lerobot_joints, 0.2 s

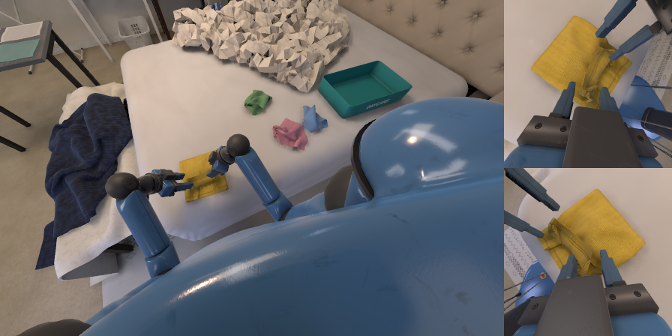R joints -15 2 126 23 -100 -33, 460 -29 67, 31 47 -83, 84 -54 0, 45. L joints -1 3 125 36 -110 -51, 452 85 75, 19 -56 -81, -94 -33 1, 47. Torso joints 468. Base. Camera 88 -29 691, 42 -22 -88, -45 -89 0
{"right_j1.pos": -14.6, "right_j2.pos": 1.8, "right_j3.pos": 126.0, "right_j4.pos": 22.7, "right_j5.pos": -100.3, "right_j6.pos": -32.9, "right_grip.pos": 48, "left_j1.pos": -0.9, "left_j2.pos": 3.3, "left_j3.pos": 124.9, "left_j4.pos": 36.4, "left_j5.pos": -110.0, "left_j6.pos": -51.3, "left_grip.pos": 50, "t1.pos": 468.0, "forward.pos": 0.0, "left.pos": 0.0, "turn_left.pos": 0.0}

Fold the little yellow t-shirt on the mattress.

{"right_j1.pos": -15.1, "right_j2.pos": 0.5, "right_j3.pos": 124.4, "right_j4.pos": 22.2, "right_j5.pos": -97.5, "right_j6.pos": -33.5, "right_grip.pos": 48, "left_j1.pos": -1.2, "left_j2.pos": 1.9, "left_j3.pos": 123.6, "left_j4.pos": 35.8, "left_j5.pos": -107.7, "left_j6.pos": -52.8, "left_grip.pos": 51, "t1.pos": 468.0, "forward.pos": 0.1, "left.pos": 0.0, "turn_left.pos": 0.0}
